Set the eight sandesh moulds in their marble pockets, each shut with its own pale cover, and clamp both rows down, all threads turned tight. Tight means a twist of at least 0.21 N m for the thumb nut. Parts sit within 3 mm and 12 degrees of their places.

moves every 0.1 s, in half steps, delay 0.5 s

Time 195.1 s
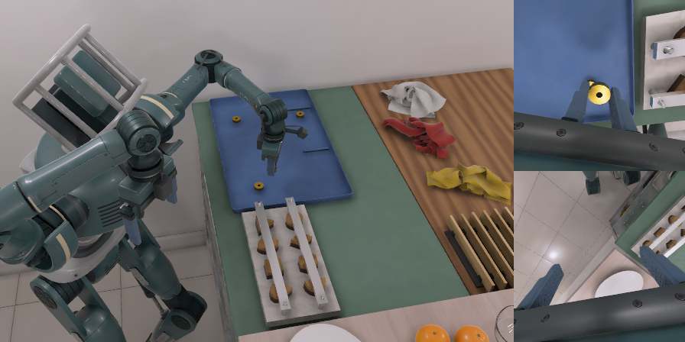C543 R455706427499600500546500589110e392672391 L516789546500600501482501402029e473733607

L506500379500474500500e574498398
L506500379500470498500e563498394
L507500377500466498500e554500390
L508498379498464500500e543500387
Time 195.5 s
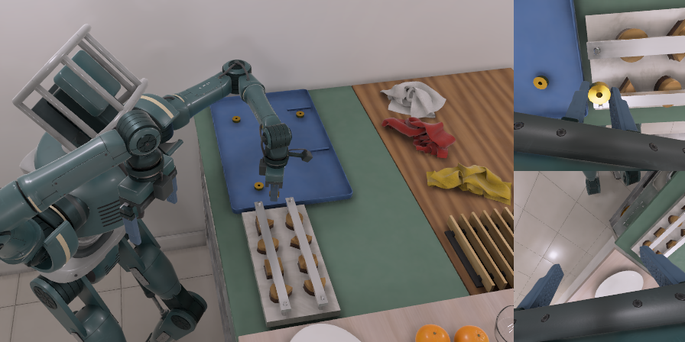C543 R455706427499600500546500589110e392672390 L518789520500600500492500400029e494733590

L506498379498460500500e532500385
L506500379500454498500e522498386
L507500377500450498500
L508500379500446498500
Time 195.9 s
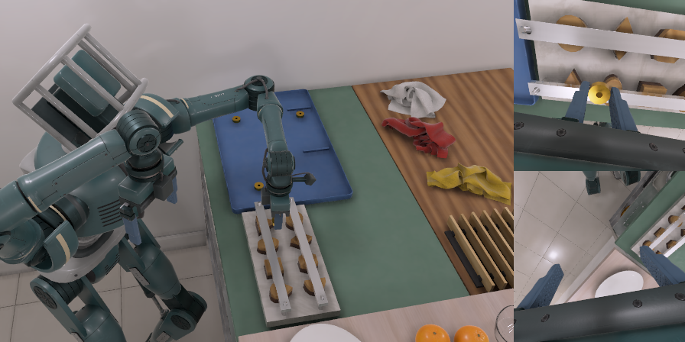C543 R455706427499600500546500589110e392672390 L519789490500600501517501401029e508732567

L507500385498446499500
L507502393498448499500
L506506414500458500500
L504510439500472500500
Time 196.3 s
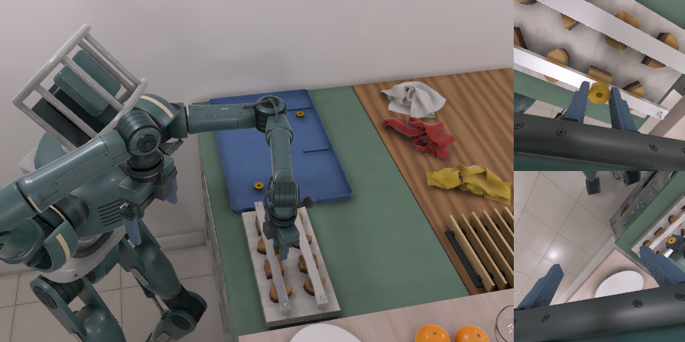C543 R455706427499600500546500589110e392672391 L521789464500600501550501413029e514732541

L504508466498486499500
hold
hold
hold
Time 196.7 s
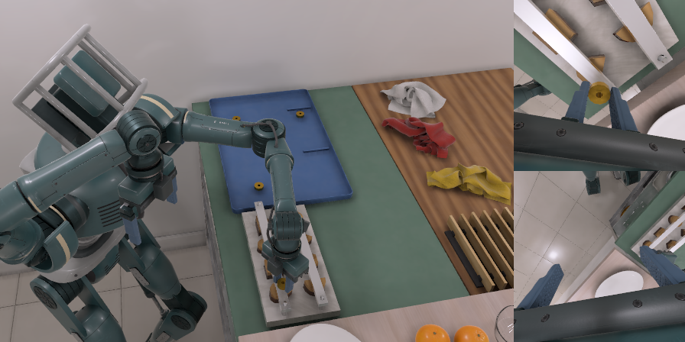C543 R455706426499600500546500589110e392672391 L522790443499600501576501435029e511733518

hold
L502502501
L507504502
L507508502
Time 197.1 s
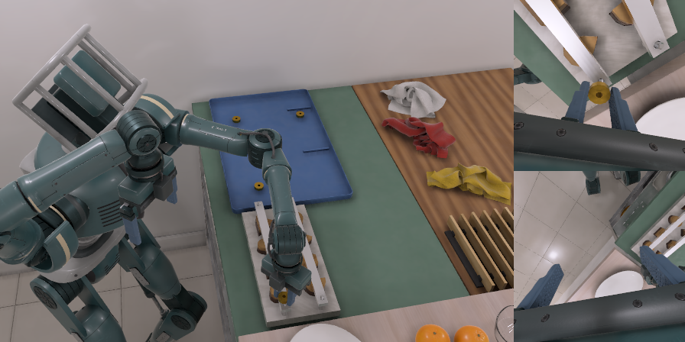C543 R455706427499600500546500589110e392672391 L522791440500600500578500438029e509733514

L502510501
L500512500
L500510500
L500510500
L500512500
